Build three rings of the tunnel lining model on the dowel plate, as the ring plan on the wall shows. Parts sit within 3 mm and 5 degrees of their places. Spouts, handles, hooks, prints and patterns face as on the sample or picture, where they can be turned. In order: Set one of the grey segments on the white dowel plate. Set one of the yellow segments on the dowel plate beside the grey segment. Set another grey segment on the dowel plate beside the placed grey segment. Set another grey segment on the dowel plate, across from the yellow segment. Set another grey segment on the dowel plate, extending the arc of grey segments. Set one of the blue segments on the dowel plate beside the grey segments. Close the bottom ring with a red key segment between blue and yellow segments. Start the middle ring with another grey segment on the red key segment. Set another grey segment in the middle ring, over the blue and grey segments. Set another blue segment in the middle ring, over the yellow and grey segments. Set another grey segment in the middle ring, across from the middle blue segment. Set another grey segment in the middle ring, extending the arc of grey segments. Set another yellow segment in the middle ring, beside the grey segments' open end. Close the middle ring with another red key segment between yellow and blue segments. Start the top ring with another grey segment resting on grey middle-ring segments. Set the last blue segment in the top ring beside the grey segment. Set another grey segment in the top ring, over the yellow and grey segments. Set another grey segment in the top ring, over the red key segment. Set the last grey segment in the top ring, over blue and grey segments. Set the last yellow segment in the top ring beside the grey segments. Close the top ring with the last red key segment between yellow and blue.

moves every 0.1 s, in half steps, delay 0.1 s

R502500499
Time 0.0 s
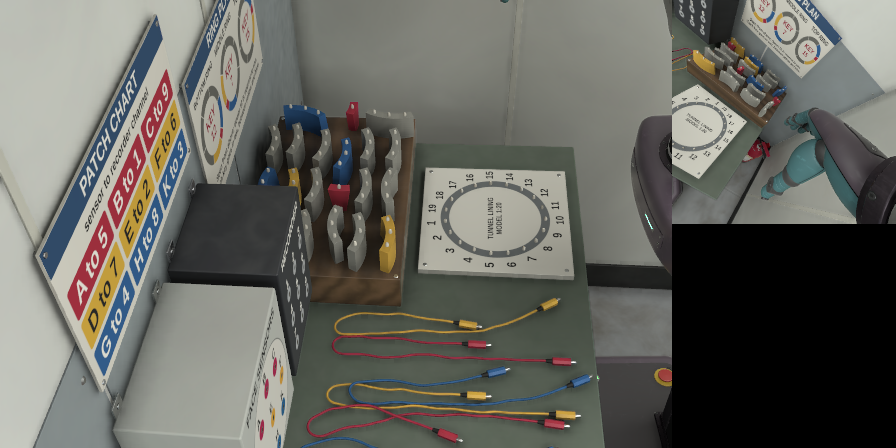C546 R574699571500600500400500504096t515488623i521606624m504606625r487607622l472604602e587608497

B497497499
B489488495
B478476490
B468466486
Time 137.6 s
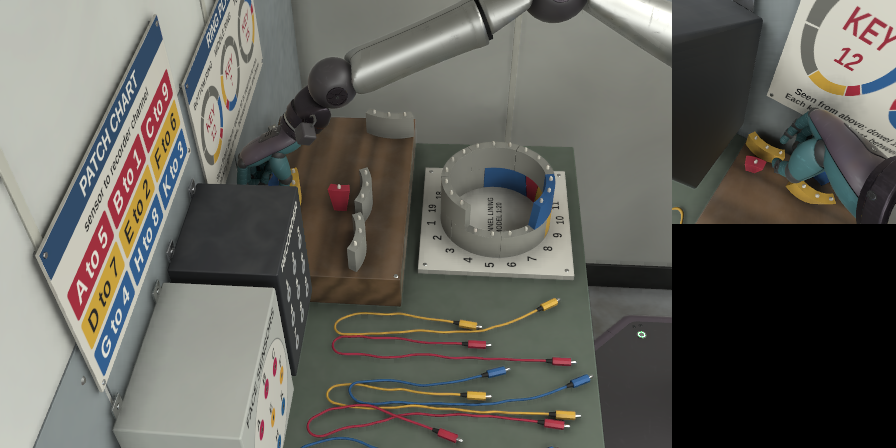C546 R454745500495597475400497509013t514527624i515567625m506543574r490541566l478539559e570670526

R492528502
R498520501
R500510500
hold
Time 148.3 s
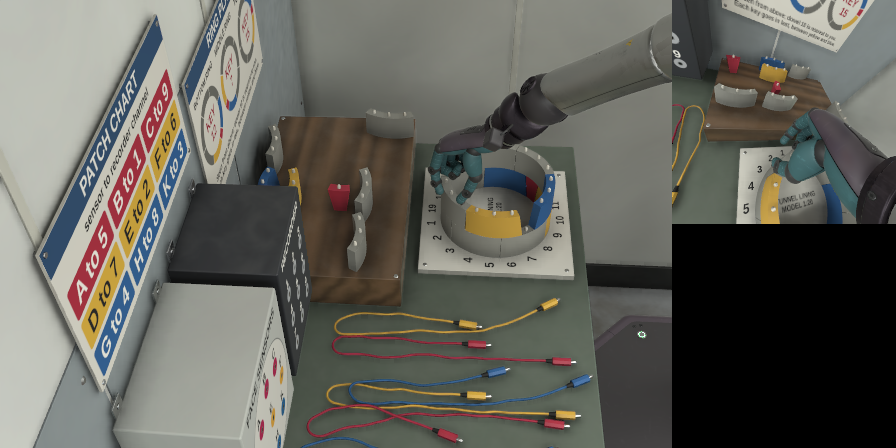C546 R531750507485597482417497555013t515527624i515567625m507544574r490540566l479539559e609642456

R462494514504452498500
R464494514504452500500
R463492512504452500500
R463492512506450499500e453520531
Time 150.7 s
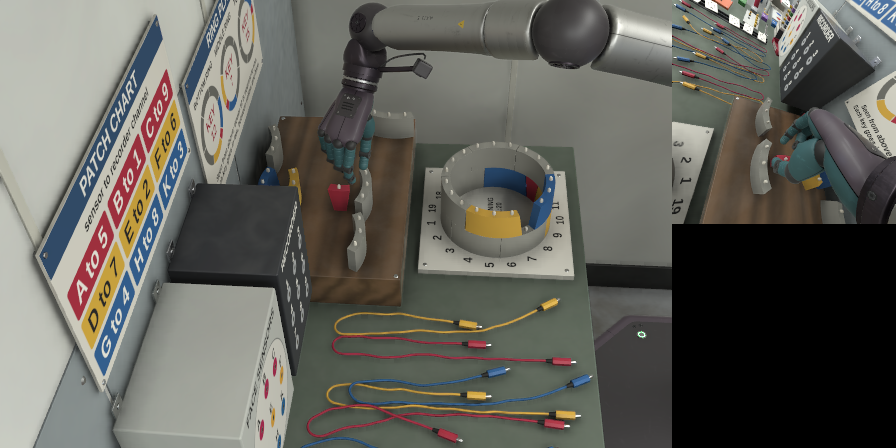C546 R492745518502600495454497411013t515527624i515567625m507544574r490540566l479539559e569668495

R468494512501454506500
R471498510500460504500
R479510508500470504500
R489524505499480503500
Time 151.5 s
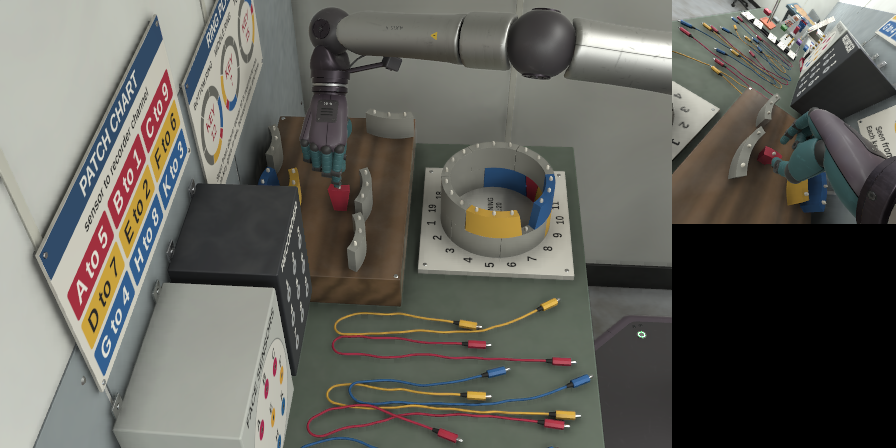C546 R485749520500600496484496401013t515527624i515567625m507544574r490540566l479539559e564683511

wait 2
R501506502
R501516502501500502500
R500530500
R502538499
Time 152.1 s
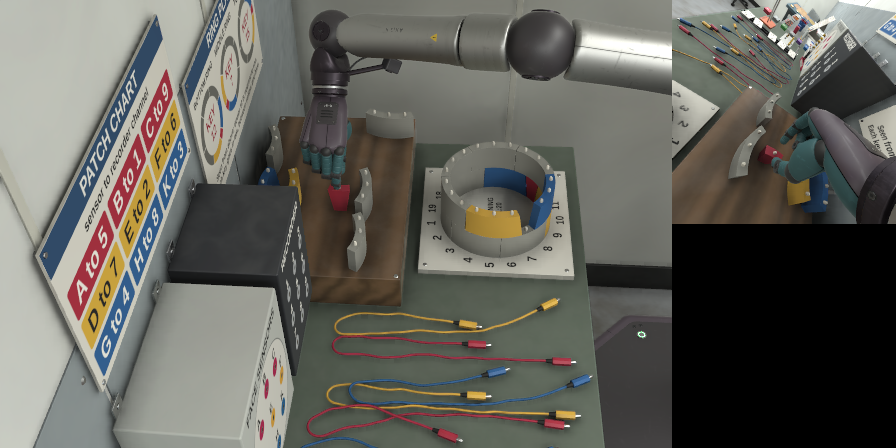C546 R485750520499600496484496401013t515527624i515567625m507544574r490540566l479539559e564684511

R502536499
R503528501
R503518501
hold
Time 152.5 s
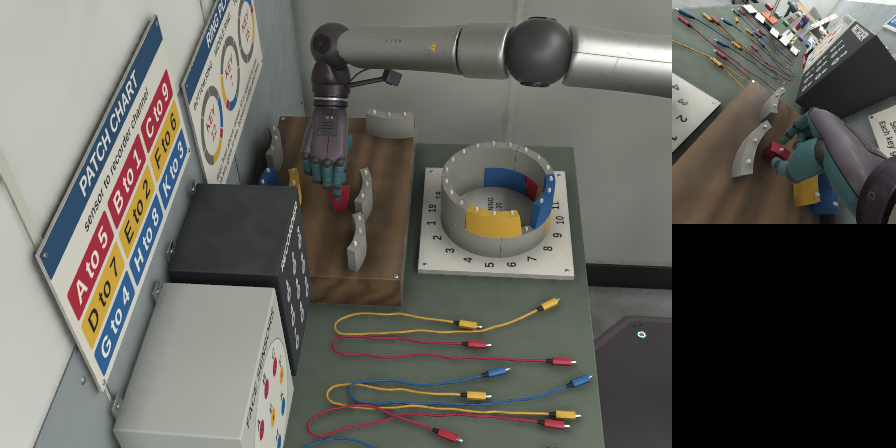C546 R485756520499600496484496401013t515527624i515567625m507544574r490540566l479539559e563687511

hold
hold
hold
Rt500503500i500496500
hold
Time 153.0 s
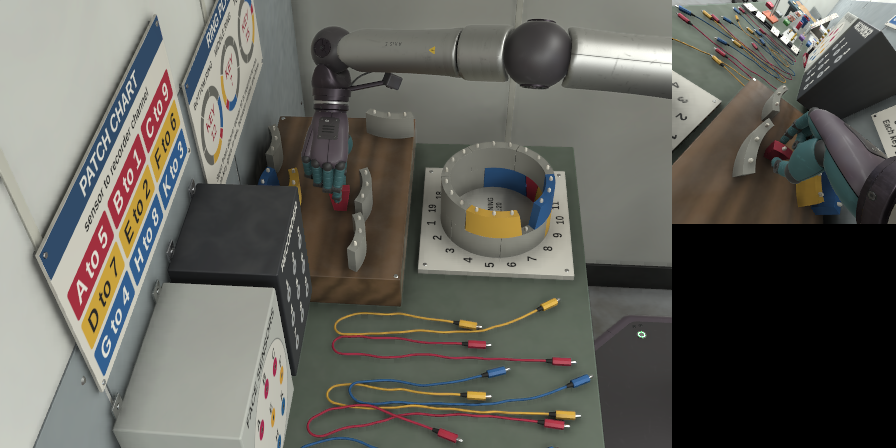C546 R485757520499600496484496401013t515527624i515567625m507544574r490540566l479539559e563688511

hold
Rt500503500i501496500
Ri501496500
Rt499503500i500496500
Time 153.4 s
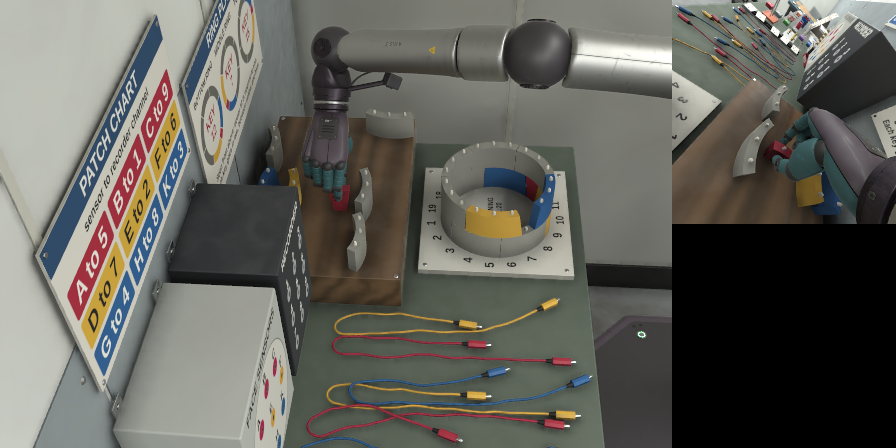C546 R485757520499600496484496401007t515531624i516562625m507544574r490540566l479539559e563688511

Rt499503500i500496500
Rt500499500i500499500
Rt501503499i501495498m500500499r500500499l500500499
Rt501508498i501491497m500500497r500500497l500500497
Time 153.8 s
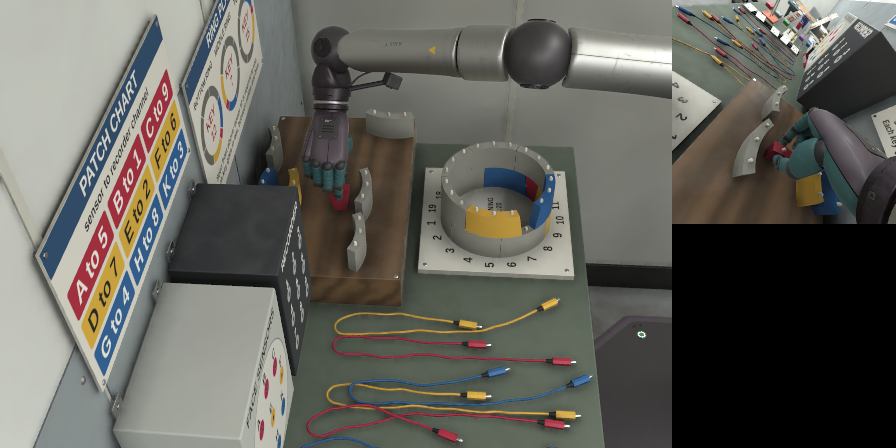C546 R485757520499600496484496401006t515531624i516560626m507544574r490540566l479539559e563688511

Rt501511497i501491497l501500497
Rm500500497r500500497
R503492501t501511497i502491497m500500497r500500497l501501498
R503480501i502490497m500500497l501501498
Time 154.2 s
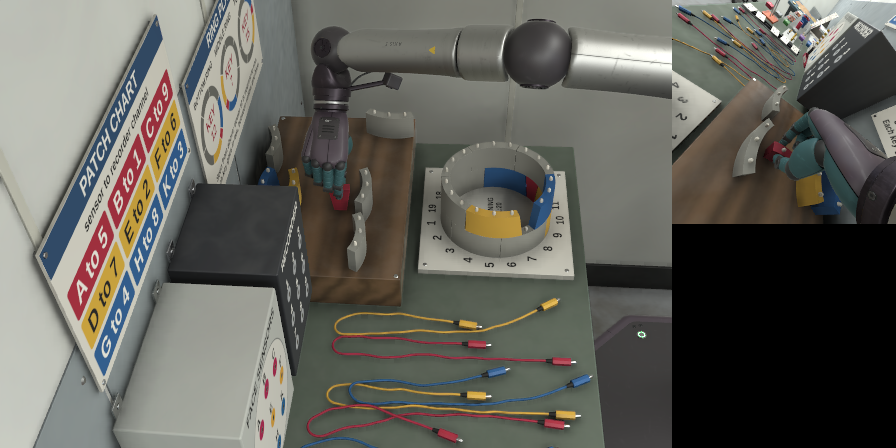C546 R485757520499600496484496401004t515532624i516558625m507544571r490540563l479539556e563688511

R504458500m500500497r500500497l500500498
R506430499m500500497r500500497l500500498
R522414495502496499500
R549408491502490499500m500500497r500501497l500501498
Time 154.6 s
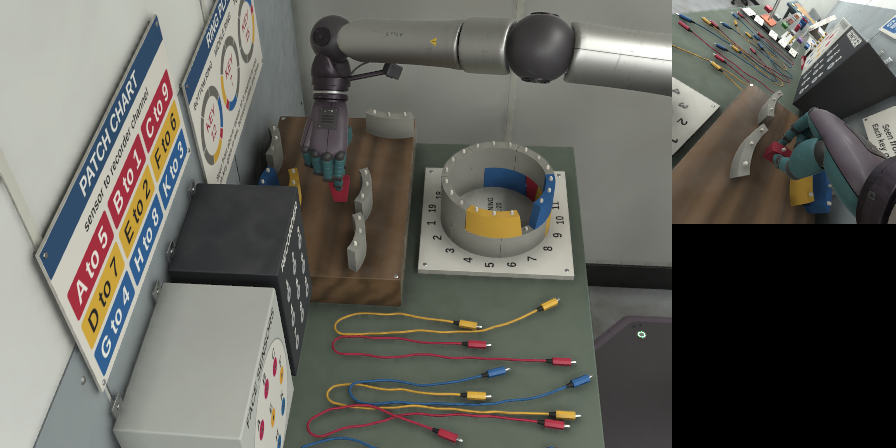C546 R485750519499600496484496401003t515533624i516558625m507544567r490540559l479540554e563685510

R583424483500482500500
R613448475500476500500m500500497l500501498
R633470471500472500500
R643484468500470500500m500501498r500501499l500501499
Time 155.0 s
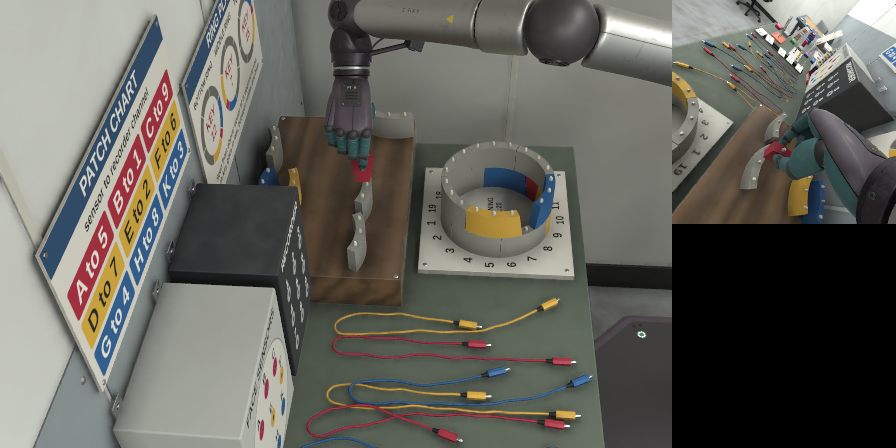C546 R498739517499600497494497400003t515533624i516558625m507544564r490541557l478541551e567671501

R646492469499468498500
R646496469499468498500
R646500469501468497500r499502499
R646504469501468497500
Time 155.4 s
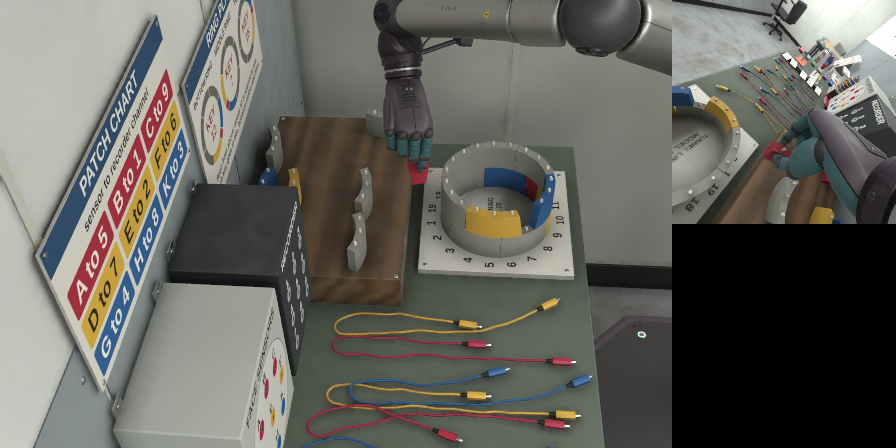C546 R521737511499600496511497401004t515533624i516558625m507545563r490542556l478542551e576658487

R646508469501466497500e554454439
R646512469501466497500e555458445
R640514472499468498500e555462450
R634518473499470498500
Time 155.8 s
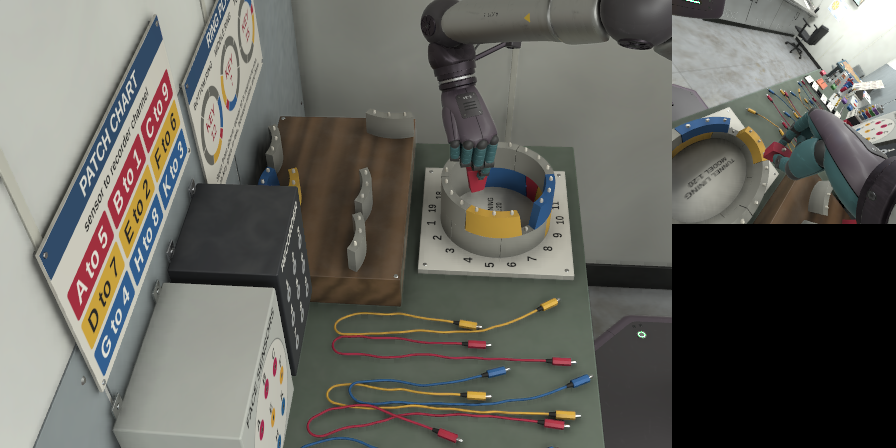C546 R545739506500600497529497404004t515533624i516558625m507545563r490543556l478542551e585649477

R612524477499476498500
R578532485502482499500
R544534494
R520528499
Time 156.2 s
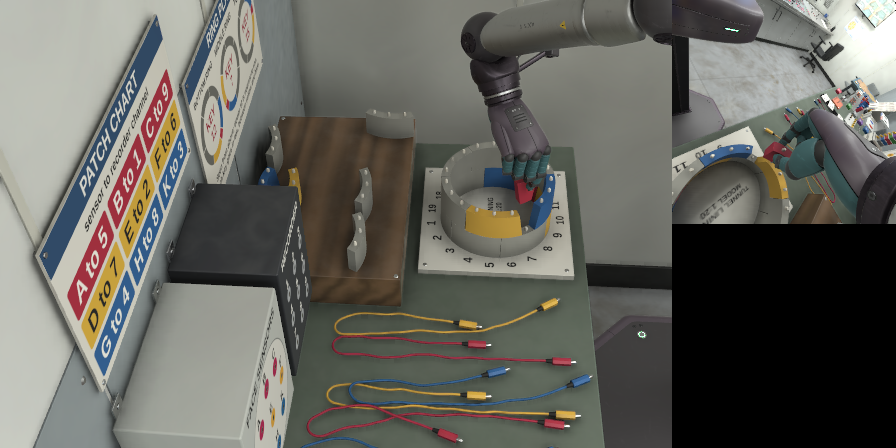C546 R562743502500600497541497409004t515533624i516558625m507545563r490543556l478542551e593644471

R510518502
hold
hold
R501500502
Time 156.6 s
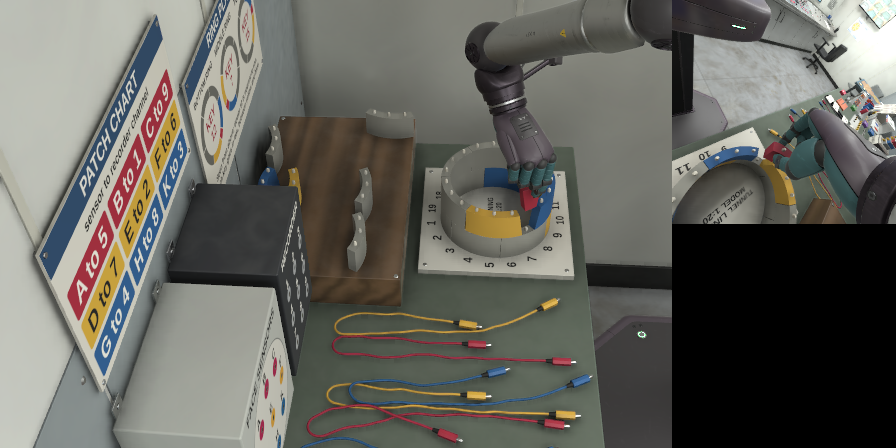C546 R563746502501600497542497409004t515533624i516558625m507545563r490543556l478542551e592645471

hold
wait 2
R503508501
R504520498
R504540498501502502500
